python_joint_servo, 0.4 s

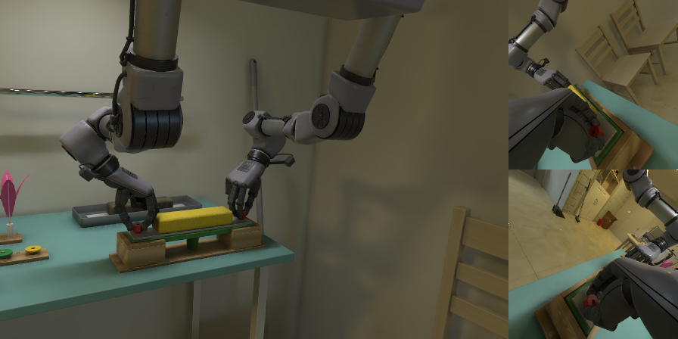R joints 16 -3 70 36 -99 -111, 416 -145 91, 2 8 -100, -39 92 6, 16, tips 13 32 124, 22 63 125, 5 63 126, -11 40 61, -27 38 55. L joints 13 -2 75 38 -95 -105, 416 139 92, 4 -8 -100, 26 96 -7, 16, tips 17 -31 124, 22 -62 125, 5 -62 125, -11 -40 61, -27 -38 55. Torso joints 631. Base. Camera -503 423 431, 82 -53 -20, -53 -85 7
right.servo_j([0.277, -0.045, 1.223, 0.631, -1.727, -1.945])
right.gripper.move(0.016)
right.move_thumb(0.013, 0.032, 0.124)
right.move_index(0.022, 0.063, 0.125)
right.move_middle(0.005, 0.063, 0.126)
right.move_ring(-0.011, 0.040, 0.061)
right.move_little(-0.027, 0.038, 0.055)
left.servo_j([0.219, -0.040, 1.306, 0.668, -1.655, -1.828])
left.gripper.move(0.016)
left.move_thumb(0.017, -0.031, 0.124)
left.move_index(0.022, -0.062, 0.125)
left.move_middle(0.005, -0.062, 0.125)
left.move_ring(-0.011, -0.040, 0.061)
left.move_little(-0.027, -0.038, 0.055)
torso.move(0.631)
base.move(0.000, 0.000, 0.000)

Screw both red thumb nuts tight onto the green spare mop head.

right.servo_j([-0.042, -0.067, 1.605, 0.567, -1.204, -1.216])
right.gripper.move(0.002)
right.move_thumb(0.020, 0.061, 0.112)
right.move_index(0.021, 0.048, 0.120)
right.move_middle(0.005, 0.048, 0.118)
right.move_ring(-0.011, 0.041, 0.057)
right.move_little(-0.027, 0.039, 0.053)
left.servo_j([0.544, -0.165, 0.733, 0.266, -1.877, -2.606])
left.gripper.move(0.001)
left.move_thumb(0.019, -0.066, 0.107)
left.move_index(0.021, -0.044, 0.117)
left.move_middle(0.005, -0.044, 0.115)
left.move_ring(-0.011, -0.041, 0.057)
left.move_little(-0.027, -0.039, 0.053)
